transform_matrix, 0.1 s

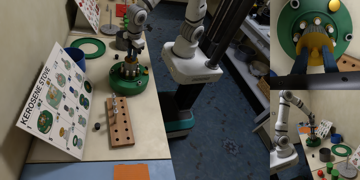R 461 153 178, -2 0 -100, -45 89 1, 26. Base. Camera 683 846 722, -25 -63 -73, -96 23 13
matrix: -0.895 -0.446 -0.021 0.461 -0.446 0.895 -0.002 0.153 0.019 0.008 -1.000 0.178; gripper: 0.026
base: 0.000 0.000 0.000

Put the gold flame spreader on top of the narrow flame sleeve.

matrix: -0.895 -0.446 -0.021 0.461 -0.446 0.895 -0.002 0.153 0.020 0.008 -1.000 0.184
